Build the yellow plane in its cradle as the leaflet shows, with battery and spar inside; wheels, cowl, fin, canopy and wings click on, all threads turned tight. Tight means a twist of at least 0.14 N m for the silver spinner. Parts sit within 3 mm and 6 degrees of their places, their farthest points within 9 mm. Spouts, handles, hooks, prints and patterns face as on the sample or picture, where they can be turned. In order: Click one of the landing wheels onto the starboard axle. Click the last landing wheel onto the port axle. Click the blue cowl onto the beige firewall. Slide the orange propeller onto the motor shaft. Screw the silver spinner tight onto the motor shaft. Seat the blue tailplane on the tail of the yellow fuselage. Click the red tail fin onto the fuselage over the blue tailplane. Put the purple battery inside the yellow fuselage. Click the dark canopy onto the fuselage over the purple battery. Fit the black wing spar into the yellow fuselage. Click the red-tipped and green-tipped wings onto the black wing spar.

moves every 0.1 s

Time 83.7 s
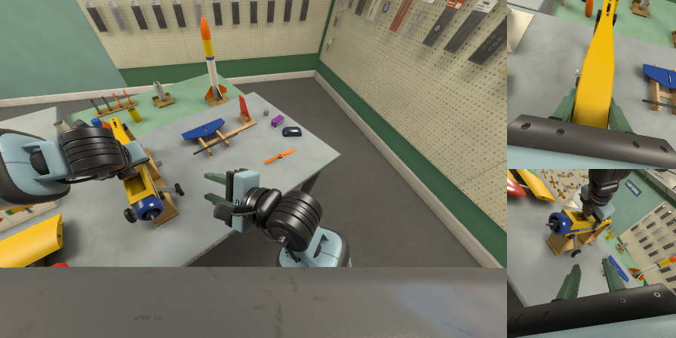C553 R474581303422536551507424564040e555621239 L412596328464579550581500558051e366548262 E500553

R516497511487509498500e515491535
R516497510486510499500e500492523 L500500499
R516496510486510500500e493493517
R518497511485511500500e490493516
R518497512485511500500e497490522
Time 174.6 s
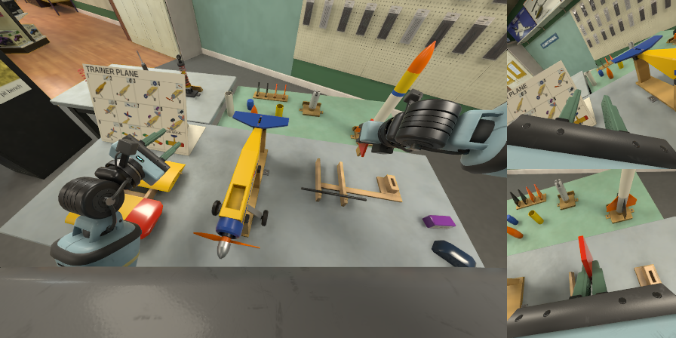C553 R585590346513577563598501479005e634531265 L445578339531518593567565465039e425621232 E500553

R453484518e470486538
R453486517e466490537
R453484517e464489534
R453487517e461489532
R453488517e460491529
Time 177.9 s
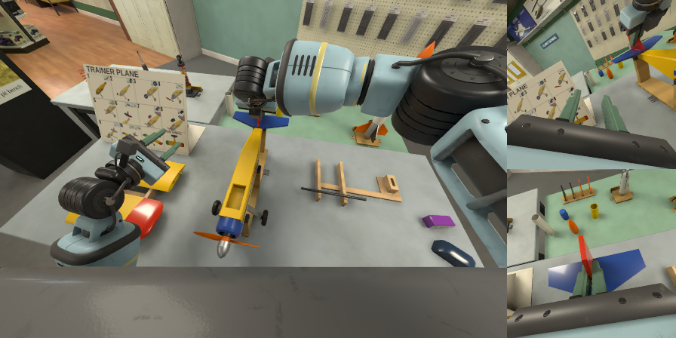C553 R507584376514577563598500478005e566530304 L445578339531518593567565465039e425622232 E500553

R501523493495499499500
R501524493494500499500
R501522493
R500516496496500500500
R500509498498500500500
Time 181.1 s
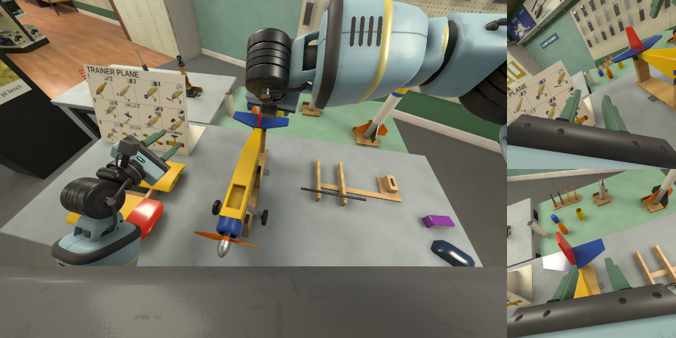C553 R519570353520577561594501467049e580518300 L445578339531518593567565465039e425622232 E500553

R542506464500515500500e529495491
R543510465499516499500e526496491
R544512466499517499500
R545513468500517500500
R546514469500516500500e528505489
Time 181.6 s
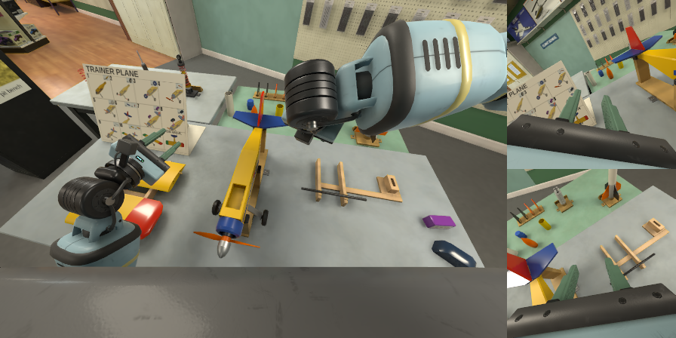C553 R541574336536577553582501443049e596517294 L445578339531518593567565465039e425622232 E500553

R547515469499516500500e527495485
R546514471499516500500e525495484
R547514472499516499500e527494482
R548514472499516499500e528495480
R548513474500516500500e528502479
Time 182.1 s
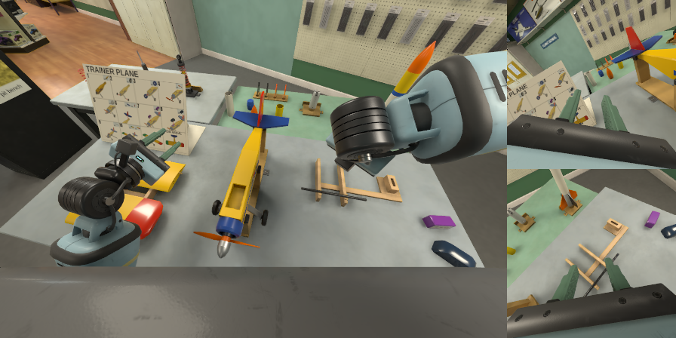C553 R569582318551577538560500420049e612515285 L445578339531518593567565465039e425622232 E500553

R549515474500516500500e531510477
R549515476499516500500
R549514478499516500500
R550514479500516499500
R550514480500516499500
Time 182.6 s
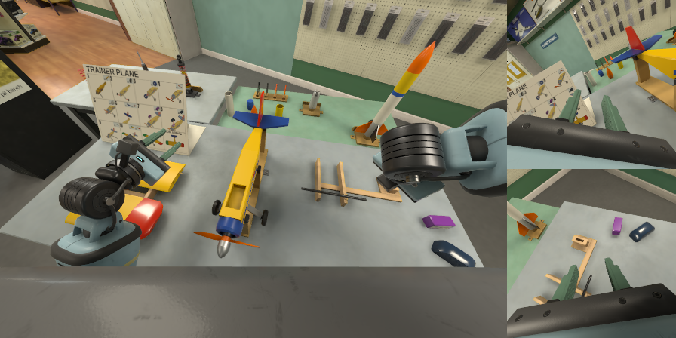C553 R597590306560577521533500405049e630523269 L445578339531518593567565465039e425622232 E500553

R550515482500516500500
R551515484500516499500
R551516485500515499500
R550518488500515500500
R548522490500513500500
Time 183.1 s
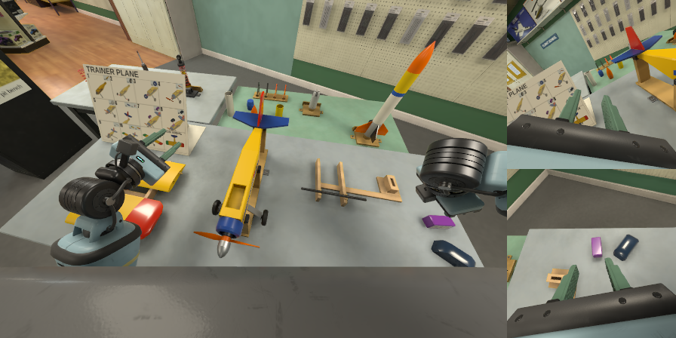C553 R624600298564577502503500400049e643534248 L445578339531518593567565465039e425622232 E500553

R545525492500510499500
R537527495500507499500
R528527498500504500500e502511490
R518523499e501510494
R510517500e500507498
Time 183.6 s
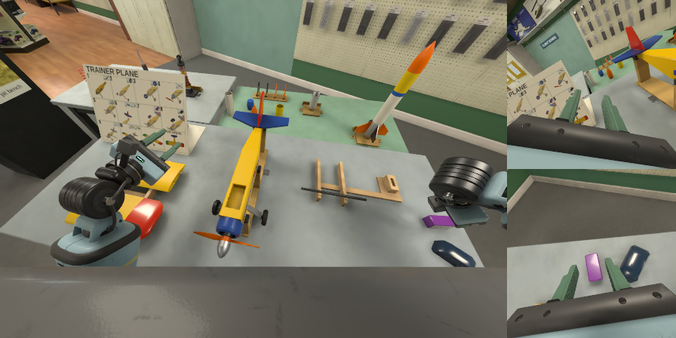C553 R640613296564577496494500400049e646541239 L445578339531518593567565465039e425622232 E500553

R504509500
hold
hold
hold
hold
R500505501
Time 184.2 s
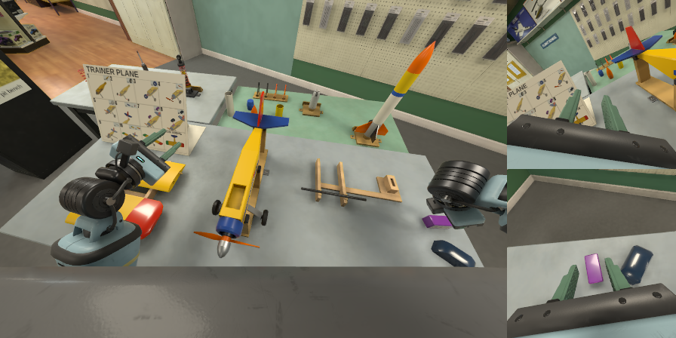C553 R641615296564577497494500400049e646541239 L445578339531518593567565465039e425622232 E500553

R501511501501500500500
R503515500
R505515500
R504513500
R503510500
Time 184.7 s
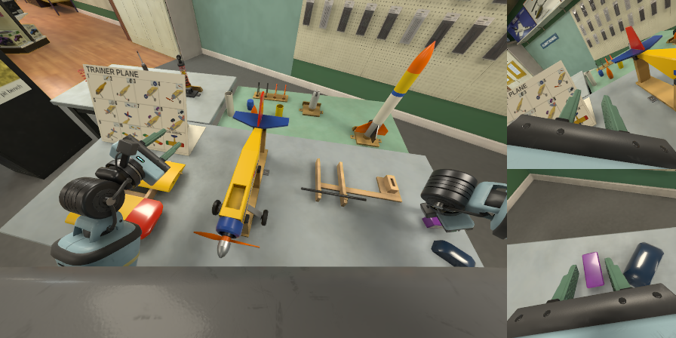C553 R643623296564577497494501400049e645543241 L445578339531518593567565465039e425622232 E500553

R502506500
hold
hold
R500500500500499500460
R500500500500499500460
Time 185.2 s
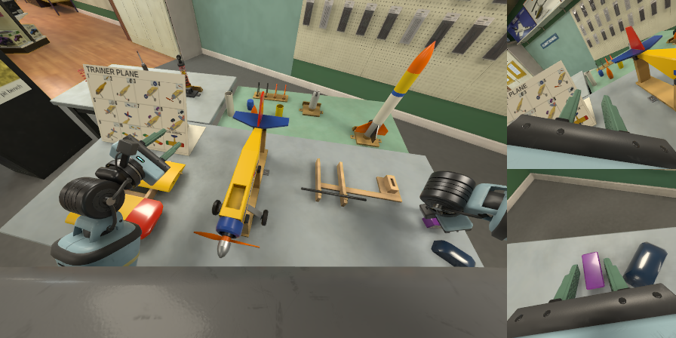C553 R643623296564577498495501400045e645543241 L445578339531518593567565465039e425622232 E500553

R500500500500500500460
R500500500500500500469
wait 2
R499493500
R496485501
R488479505
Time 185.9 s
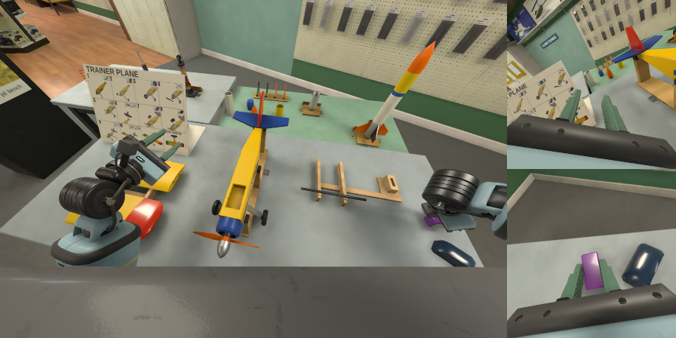C553 R642621296564577498495501400030e645543240 L445578339531518593567565465039e425622232 E500553

R478476510500498500500
R467475515500496500500
R459476519500494500500
R455478521500491500500
R455480521500489500500
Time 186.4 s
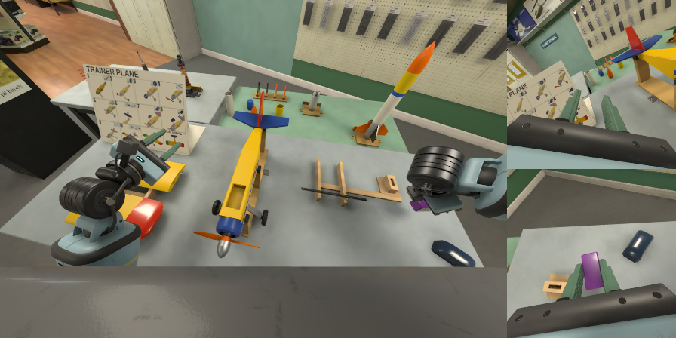C553 R624608304564577504505501400030e642540251 L445578339531518593567565465039e425622232 E500553

R454481521500488500500
R454482521500487500500e481490535
R454482521500487500500e477488536
R453482522500487500500
R452483521500487500500
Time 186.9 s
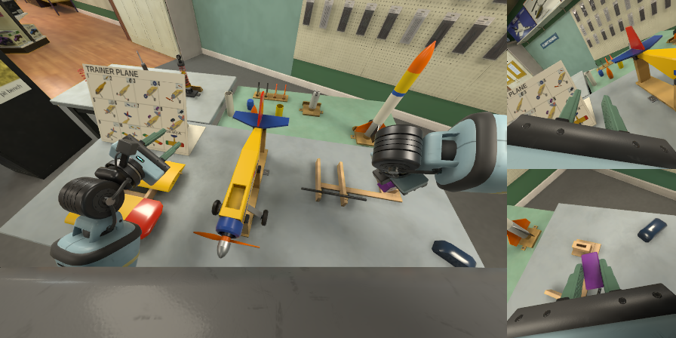C553 R598597316561577519529501404030e631534270 L445578339531518593567565465039e425622232 E500553

R453484521500488500500e471484532
R453484522500488500500e467479531
R452483522500487500500e465479528
R452484521500487500500e465476524
R452485521500487501500e464479521
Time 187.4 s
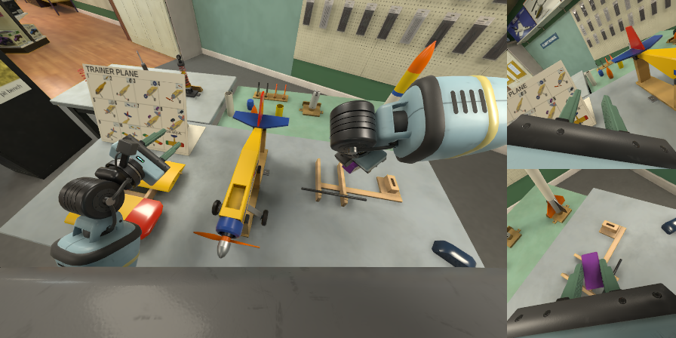C553 R572588328555576533551500414030e612524287 L445578339531518593567565465039e425622232 E500553

R452484521500488501500e466486518
R451485521500488500500e465491518
R452486521500487500500e466492515
R452485521500487500500e466494513
R452484520501487500500e466494511
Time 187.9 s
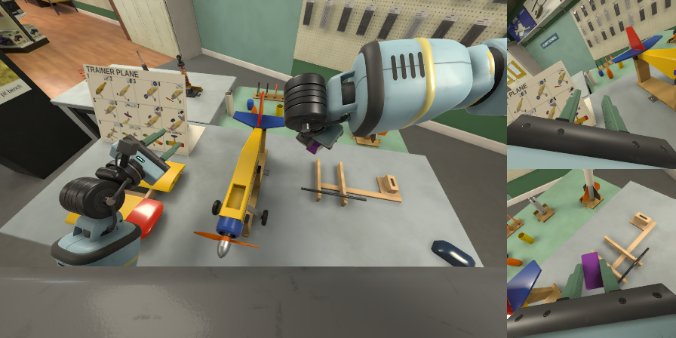C553 R546580340546577545570500428030e593519296 L445578339531518593567565465039e425622232 E500553

R452486520501487500500e466494509
R452485521500487501500e467494507
R451485521500488501500e466496506
R451485521501488500500e463497505
R452486520501488500500e464497503
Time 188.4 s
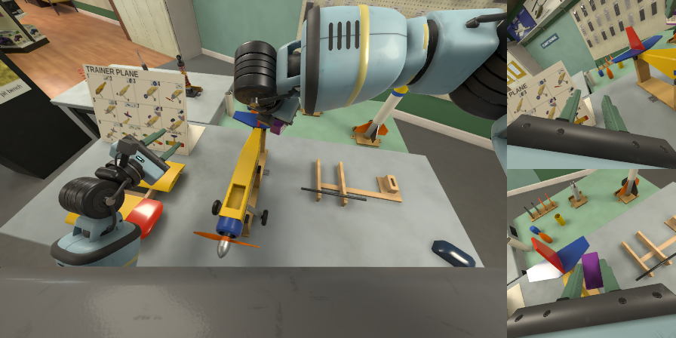C553 R518572351534577555585500447030e573516300 L445578339531518593567565465039e425622232 E500553

R453486520500490500500
R454486519500492500500
R458488517500494500500
R465490515
R474492512
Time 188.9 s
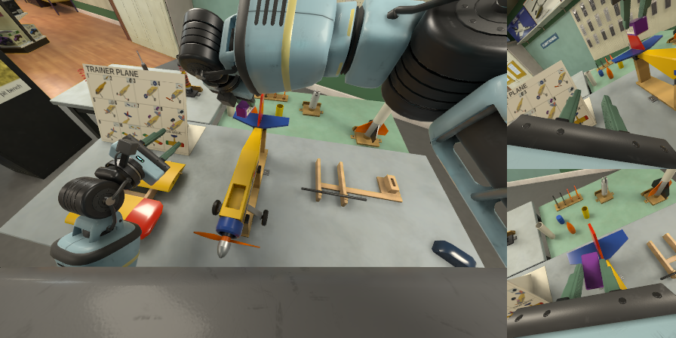C553 R494565361526577558591500459030e551517300 L445578339531518593567565465039e425622232 E500553

R483495508
R492498504
R498499501
hold
hold
